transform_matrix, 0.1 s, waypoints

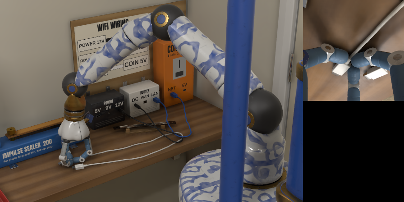R 463 371 -1, -1 11 -99, -98 -20 -1, 9, tips 0 -17 132, 4 3 132, -14 8 132. Base. Camera -832 681 790, 83 -37 -41, -41 -91 -2
matrix: 0.201 -0.980 -0.010 0.463 -0.973 -0.200 0.113 0.371 -0.113 -0.013 -0.994 -0.001; gripper: 0.009; thumb: 0.000 -0.017 0.132; index: 0.004 0.003 0.132; middle: -0.014 0.008 0.132
base: 0.000 0.000 0.000

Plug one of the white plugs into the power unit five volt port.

matrix: 0.192 -0.981 -0.016 0.463 -0.975 -0.192 0.109 0.372 -0.110 -0.006 -0.994 -0.001; gripper: 0.000; thumb: 0.000 -0.008 0.128; index: -0.003 -0.002 0.124; middle: -0.003 0.002 0.125
